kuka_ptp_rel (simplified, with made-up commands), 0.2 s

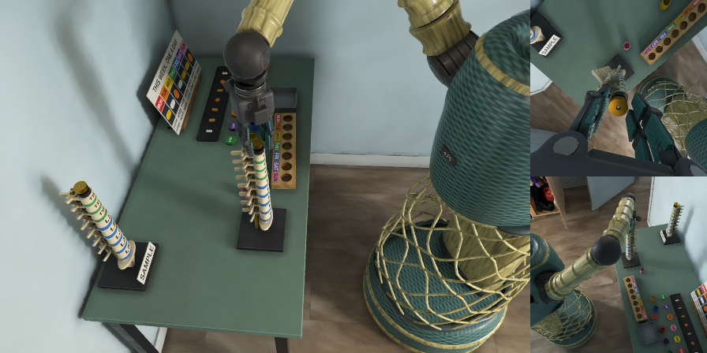R joints 148 25 40 106 -42 -68 129, 674 -102 393, 0 0 -100, -99 -15 0, 38. Torso joints 567. Base. Camera 800 554 1063, -13 -63 -77, -96 28 -7

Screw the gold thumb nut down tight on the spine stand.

PTP_REL {A1 -3.20, A2 3.09, A3 4.98, A4 0.11, A5 -4.53, A6 -3.13, A7 -19.11}
